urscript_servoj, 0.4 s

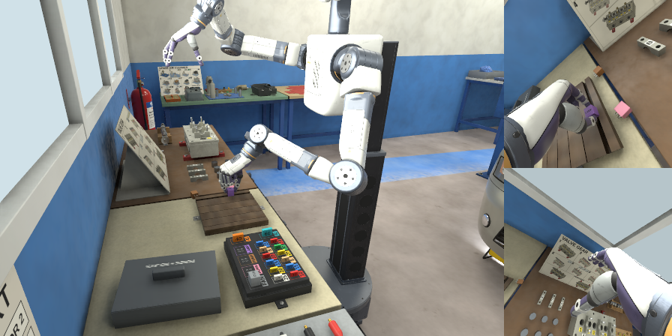R joints 100 24 -69 92 -115 99 -118, 595 -63 1261, 0 0 -100, 100 0 0, 96, tips 15 -12 123, 21 106 124, 4 106 125, -13 107 122, -28 104 102. L joints 12 29 -43 118 -2 -82 55, 469 138 846, 4 0 -100, -99 -11 -5, 7, tips 15 -31 124, 15 -63 125, 7 -44 65, -9 -41 58, -21 -40 53. Torso joints 763. Base. Camera 579 1133 1352, -17 -90 -39, -98 19 0
servoj([1.7373, 0.4265, -1.2099, 1.6137, -2.0024, 1.7235, -2.0681]) # right
rq_move(0) # right
set_thumb([0.015, -0.012, 0.123]) # right
set_index([0.021, 0.106, 0.124]) # right
set_middle([0.004, 0.106, 0.125]) # right
set_ring([-0.013, 0.107, 0.122]) # right
set_little([-0.028, 0.104, 0.102]) # right
servoj([0.2172, 0.5057, -0.7474, 2.0611, -0.0375, -1.4389, 0.9658]) # left
rq_move(236) # left
set_thumb([0.015, -0.031, 0.124]) # left
set_index([0.015, -0.063, 0.125]) # left
set_middle([0.007, -0.044, 0.065]) # left
set_ring([-0.009, -0.041, 0.058]) # left
set_little([-0.021, -0.040, 0.053]) # left
set_torso([0.763])
set_base([0.000, 0.000, 0.0000])

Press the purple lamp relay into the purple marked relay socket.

servoj([1.7377, 0.4256, -1.2102, 1.6135, -2.0026, 1.7240, -2.0676]) # right
servoj([0.2582, 0.5412, -0.6767, 2.1698, 0.0563, -1.5506, 0.9151]) # left
rq_move(255) # left
set_thumb([0.016, -0.047, 0.120]) # left
set_index([0.017, -0.048, 0.120]) # left
set_middle([0.007, -0.044, 0.063]) # left
set_ring([-0.010, -0.042, 0.057]) # left
set_little([-0.021, -0.041, 0.052]) # left
set_base([0.000, 0.000, -0.0002])
